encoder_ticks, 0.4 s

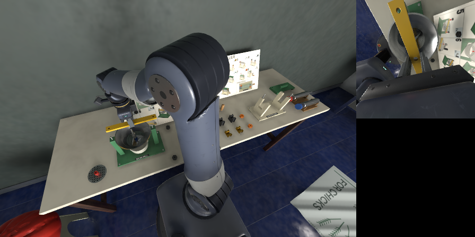R joints -28 23 88 -1 69 -60, 428 197 251, 0 -1 -100, 100 -2 0, 26. Torso joints 523. Base. Camera 11 128 742, 57 -22 -79, -36 -93 0
1724,2312,3051,2040,2833,1363,26,523,0,0,2048

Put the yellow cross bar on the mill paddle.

1700,2330,3059,2043,2805,1388,0,523,0,0,2048
